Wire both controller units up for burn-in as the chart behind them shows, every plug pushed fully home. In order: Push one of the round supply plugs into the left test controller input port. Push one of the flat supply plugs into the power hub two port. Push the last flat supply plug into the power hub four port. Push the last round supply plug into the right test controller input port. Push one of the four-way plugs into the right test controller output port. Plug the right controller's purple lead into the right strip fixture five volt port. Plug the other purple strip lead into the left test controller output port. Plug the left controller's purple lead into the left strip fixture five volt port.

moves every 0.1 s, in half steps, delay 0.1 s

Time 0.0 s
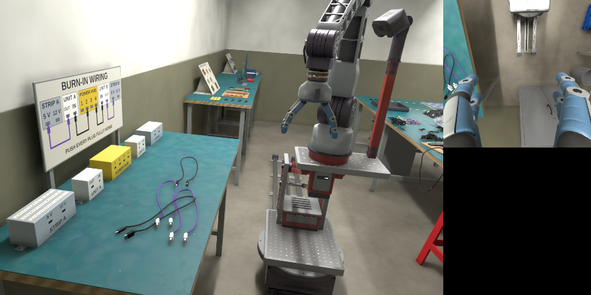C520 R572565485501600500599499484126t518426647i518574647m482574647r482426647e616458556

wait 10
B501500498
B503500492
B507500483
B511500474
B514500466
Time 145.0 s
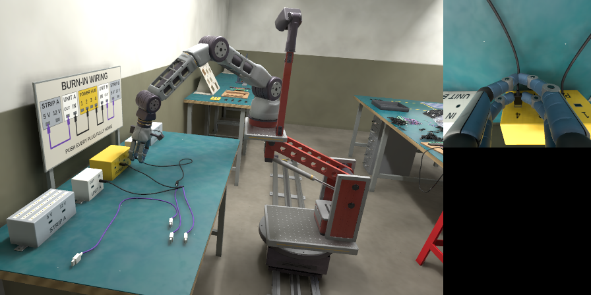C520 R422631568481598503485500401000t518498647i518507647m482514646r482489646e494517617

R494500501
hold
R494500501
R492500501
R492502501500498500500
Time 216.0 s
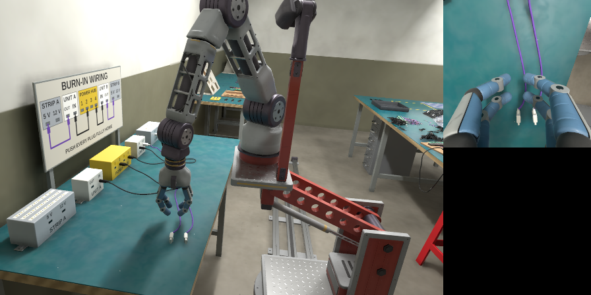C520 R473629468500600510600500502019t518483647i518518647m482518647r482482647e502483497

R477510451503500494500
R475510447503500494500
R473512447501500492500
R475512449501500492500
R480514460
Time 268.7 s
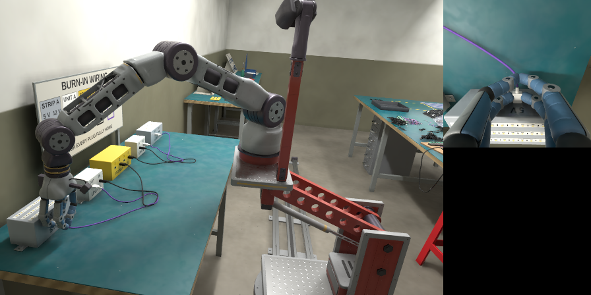C520 R398629442494600503484502401000t519499647i518508648m482514645r482487645e468521491

R484500502
R484500502
hold
hold
R494500501
R502500500
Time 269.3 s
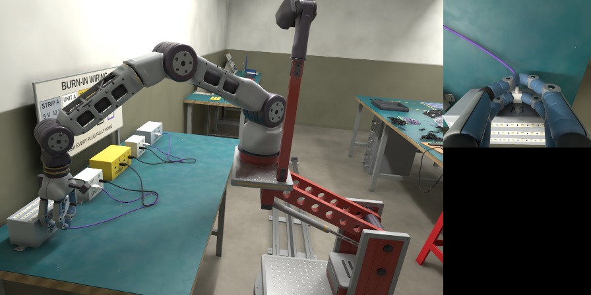C520 R398629442495600503484502401000t519499647i518508648m482513645r482486645e468522491

R502502500
Rm500461475
hold
hold
Rt500526481i500460470m500464478r500535478
R498500502t500509492i500478486m500479490r500521490
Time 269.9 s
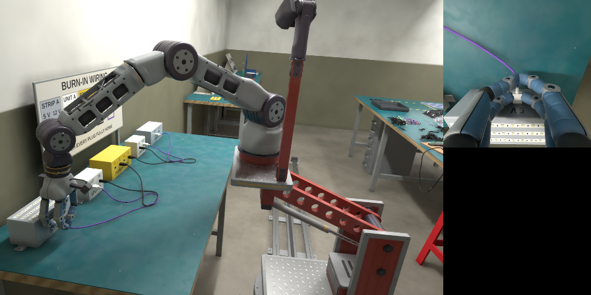C520 R399629442494600503484502401000t519499647i518508648m482514645r482487645e468521491

Rt500489499i500502497m500498499r500501499
Rt500482500i500512499m500506501r500494501
R498500500i500513501m500506501r500493501
R498496500t500491501m500505501
R502488500m500502501r500498501
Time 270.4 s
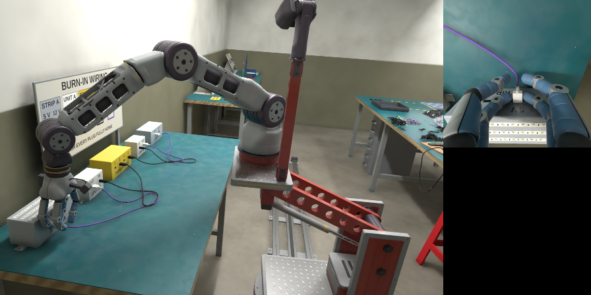C520 R398629442494600503484502401020t519481646i518517646m482519646r482481646e468521491

R506480499
R510472497m500499500
R512468497
R514472497
R512482499
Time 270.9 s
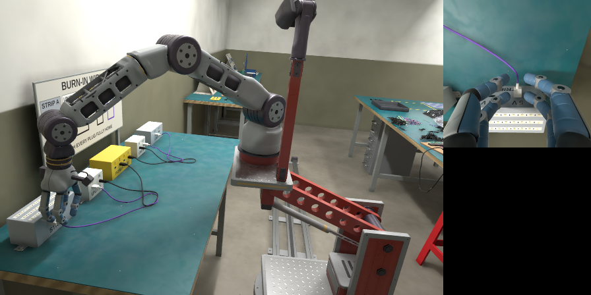C520 R400623442494600502484501401023t519480646i518519646m482520647r482480647e470516492

R508490499
hold
hold
hold
R512480499t500496500i500504500m500503500r500497500
R528458497t500493500i500507500m500507500r500493500
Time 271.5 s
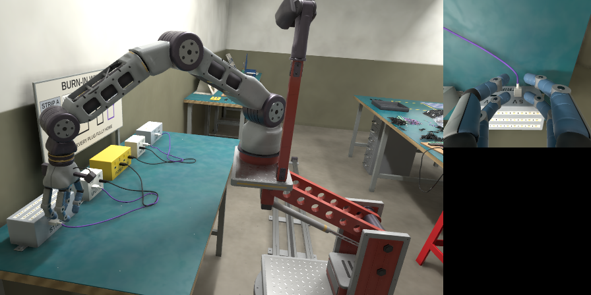C520 R402621441494600503484502401023t519480646i518519646m482520647r482480647e472514492

R551438491498500498500t500490500i500510500m500510500r500490500
R567434489499502494500t500490500i500511500m500511500r500489500
R571438489497502494500t500491500i500510500m500510500r500490500
R565454490497500494500i500507500
R549466493499500494500
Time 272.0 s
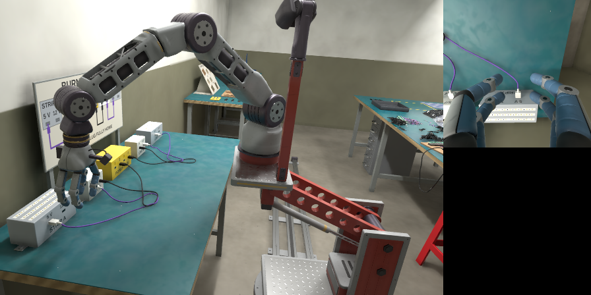C520 R414607439496600501484501401046t519469647i518530647m482530647r482469647e482500494

R535476493499500494500
R519488496
hold
hold
hold
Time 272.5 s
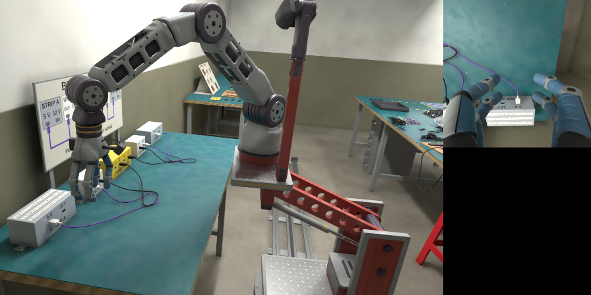C520 R424601438500600500484500401055t519465647i518535647m482535647r482465647e486495495

hold
hold
hold
hold
hold
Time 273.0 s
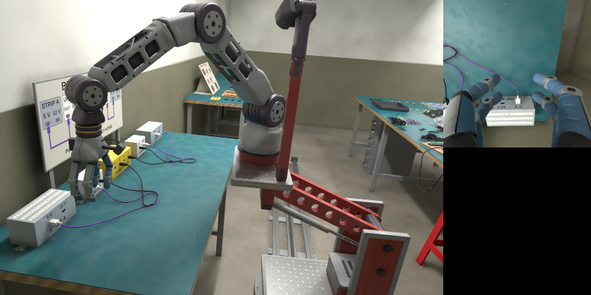C520 R424601438500600500484500401055t519465647i518535647m482535647r482465647e486495495

hold
hold
hold
hold
hold
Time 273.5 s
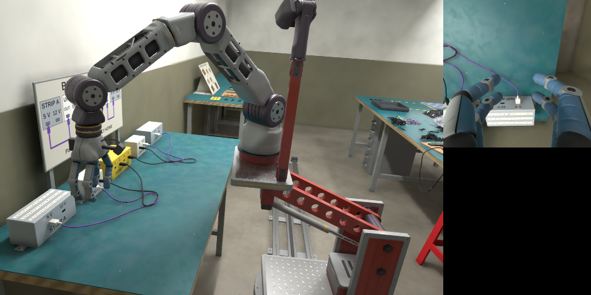C520 R424601438500600500484500401055t519465647i518535647m482535647r482465647e486495495

done
